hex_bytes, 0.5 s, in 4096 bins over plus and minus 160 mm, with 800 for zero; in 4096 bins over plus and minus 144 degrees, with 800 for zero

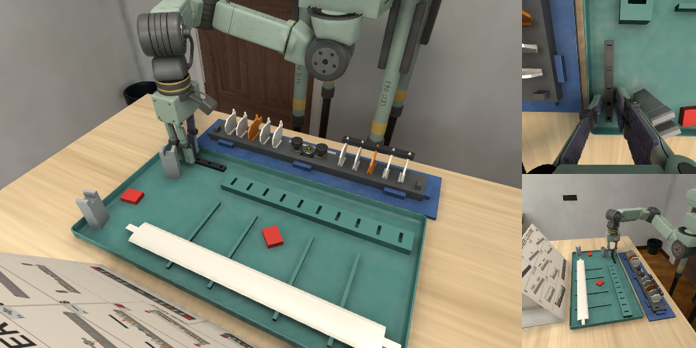R -169 434 566, 0 100 0, -43 0 -90, 22. Base. Camera 468, -2 67 74, 100 2 0

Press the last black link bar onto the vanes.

803809860800800800E7A800800800
